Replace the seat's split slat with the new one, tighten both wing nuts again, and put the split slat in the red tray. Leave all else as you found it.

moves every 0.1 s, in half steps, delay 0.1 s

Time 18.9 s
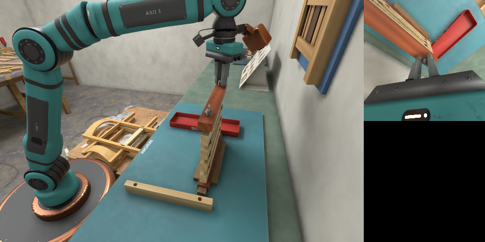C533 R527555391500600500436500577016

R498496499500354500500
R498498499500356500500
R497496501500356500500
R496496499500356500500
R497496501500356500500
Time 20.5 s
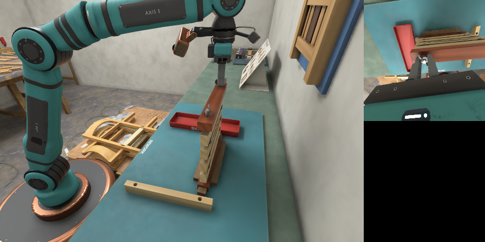C533 R527555391501600500479500402016

R497498498500554500500
R497498498500596500500
R497496498500630500500
R498496499500644500500
R498498499500648500500
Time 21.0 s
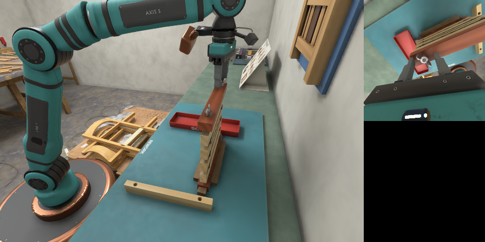C533 R527555391500600499434499425050

R496496499501650498500
R496496499501650498500
R496496499501650498500
R498498499501650498500
R498498499501650498500
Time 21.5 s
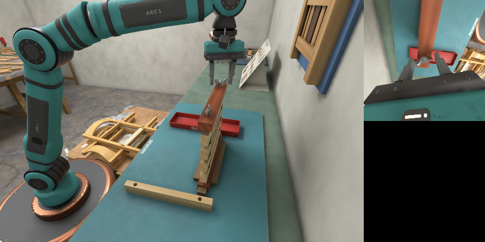C533 R527555391499600500400499508050

R498496499500650500500
R496496499500650500500
R497496498498650499500
R497498498498650499500
R497496498498650499500
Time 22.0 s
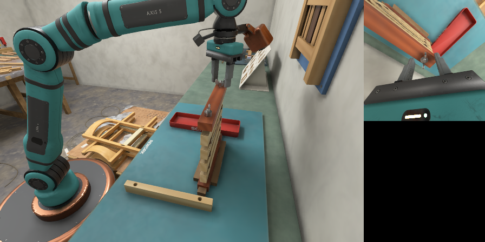C533 R527555391499600501456499590050

R497498501500650500500
R497498501500650500500
R497498501500652500500
R498496499498652499500
R498496499498650499500
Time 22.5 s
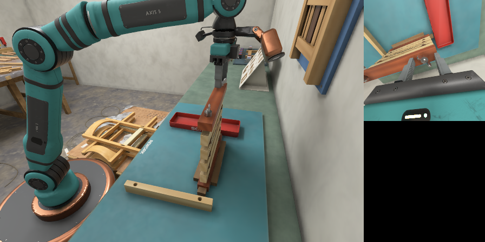C533 R527555391500600501555499583050

R498496499499650502500
R497498498500650500500
R497498498500650500500
R497498498500650500500
R497496501502650501500
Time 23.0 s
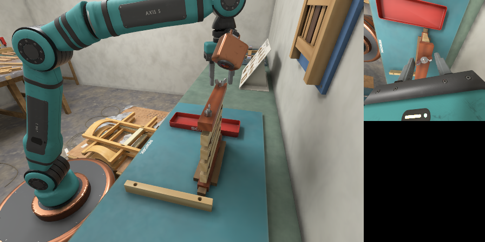C533 R527555391501600500599499485050

R498496499502650501500
R498496499502650501500
R497496498500644500500
R496498499500610500500
R496498499500570500460
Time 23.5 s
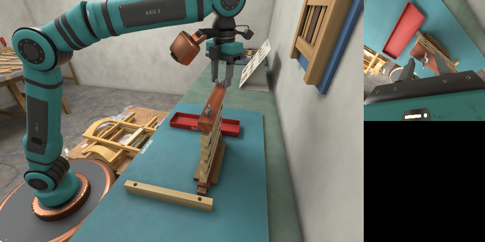C533 R527555391500600500539499408050

R498498499502534501460
R498496499502508501460
R498496499502462501475
R496496499500416500500
R496496499500380500500
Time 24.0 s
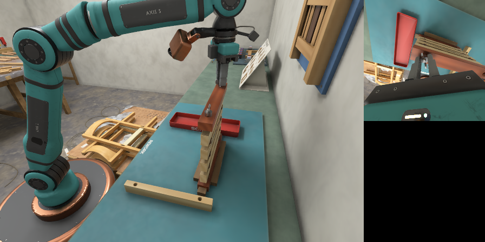C533 R527555391500600500522500402017

R496496499500364500500
R498496499500358500500
R498496499500358500500
R497496501500356500500
R496496499500358500500
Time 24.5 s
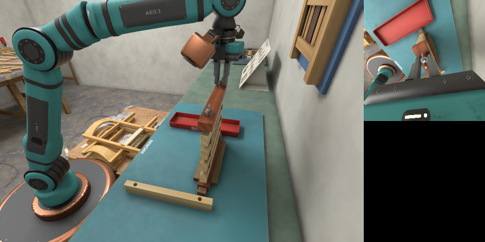C533 R527555391500600500593500464017

R496496499500356500500
R496496499500358500500
R496496499500356500500
R496496499500358500500
R496496499500358500500
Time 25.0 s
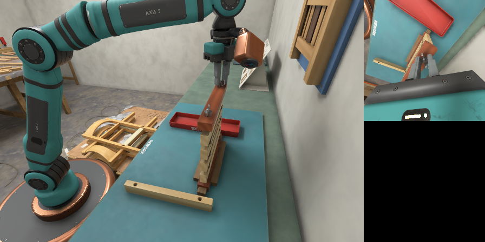C533 R527555391500600500581500558017

R498496499500358500500
R498496499500356500500
R497496498500356500500
R496496499500356500500
R496496499500358500500
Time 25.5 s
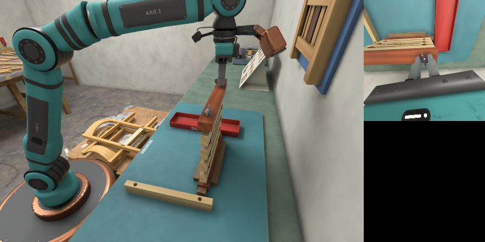C533 R527555391500600500497500600017

R497496498500358500500
R497496498500358500500
R497496498500358500500
R497496498500358500500
R497496498500356500500
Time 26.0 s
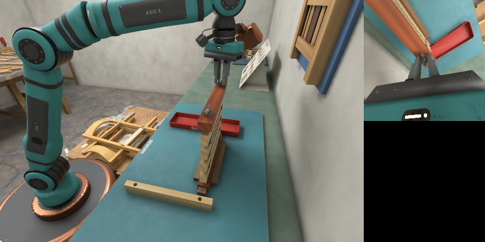C533 R527555391500600500415500553017

R497496498500356500500
R497496498500356500500
R497496498500358500500
R497496498500358500500
R498496499500358500500
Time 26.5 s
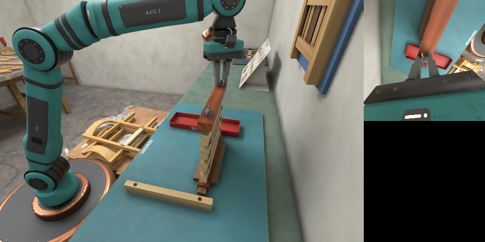C533 R527554391500600500409500458017

R498496499500358500500
R498496499500364500500
R497496498500400500500
hold
hold
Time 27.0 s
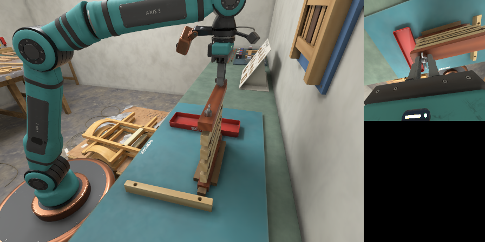C533 R527554391500600500469500405017

hold
R498498499500498500500
hold
hold
R497498498500504500533
R497498498500516500500
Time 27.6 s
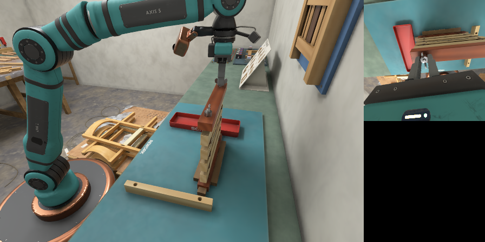C533 R527554391500600500479500402017

R497496498500554500500
R497496501500594500500
R497496501500626500500
R497498501501642498500
R497496498501648498500
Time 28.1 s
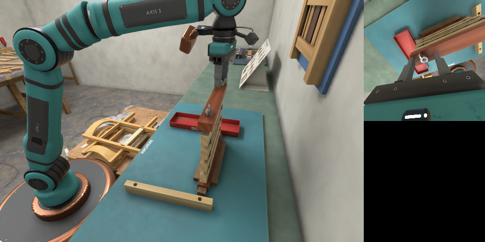C533 R527555391499600500434499425050

R497496498501650498500
R497496498500648500500
R498498499500648500500
R498498499500648500500
R498496499499650497500
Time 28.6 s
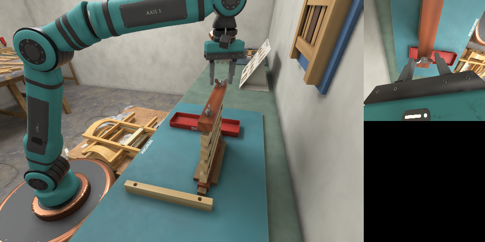C533 R527555391499600500401499517050

R496496499499650497500
R496496499498648499500
R496496499500648500500
R498498499500648500500
R498498499500650500500
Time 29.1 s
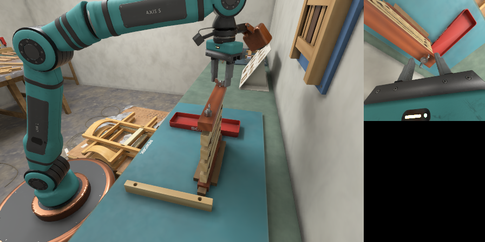C533 R527554391499600500454500589050

R498496499498648499500
R497496498498648499500
R497496498498648499500
R496498499500650500500
R497498501500650500500
